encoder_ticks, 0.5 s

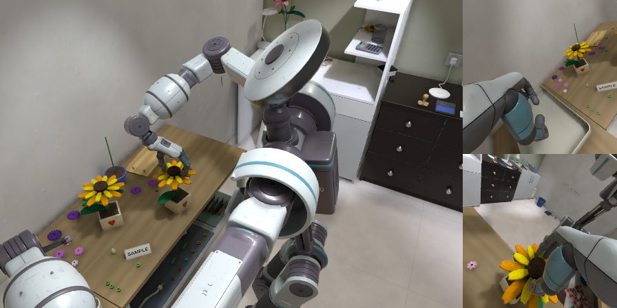R joints 106 41 -114 106 -63 92 51, 504 -185 228, -1 0 -100, -99 -14 1, 65, tips 22 15 153, 34 100 155, 9 101 155. L joints 110 85 -101 112 91 -50 -3, 602 439 352, 0 0 -100, -87 49 0, 14, tips 24 -34 133, 26 -82 135, 9 -54 93. Torso joints 544. Base. Camera -88 828 1271, 24 -73 -64, -95 -31 0
3258,2518,755,3250,1336,3092,2629,65,22,15,153,34,100,155,9,101,155,3295,3011,904,3324,3081,1481,2018,14,24,-34,133,26,-82,135,9,-54,93,544,0,0,2048

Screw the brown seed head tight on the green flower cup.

3259,2517,754,3250,1335,3092,2633,54,22,20,153,34,94,155,9,94,155,3296,3012,904,3324,3081,1481,2019,14,24,-34,133,26,-82,135,9,-54,93,544,0,0,2048
